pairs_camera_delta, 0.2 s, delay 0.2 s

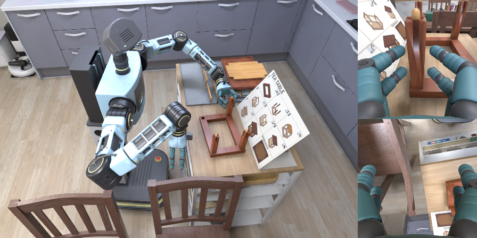R -3 131 1001, 0 66 75, 6 -75 66, 112, tips 19 -66 131, 19 66 131, -19 66 131, -19 -66 131. L 273 -84 1372, 19 82 -54, -98 16 -10, 33, tips 19 24 131, 19 -25 131, -19 -25 131, -19 24 131. Base. Camera 1076, 0 -66 -75

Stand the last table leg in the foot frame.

R: position x=+0 y=+0 z=+0 | L: position x=+13 y=-61 z=-9 rotation rx=+4.2 ry=+4.1 rz=-15.4 grip=-11 thumb thumb_x=+0 thumb_y=-7 thumb_z=-2 index index_x=+0 index_y=+10 index_z=-2 middle middle_x=+0 middle_y=+10 middle_z=-2 ring ring_x=+0 ring_y=-9 ring_z=-2 | base forward=+0 left=+0 turn_left=+0.0
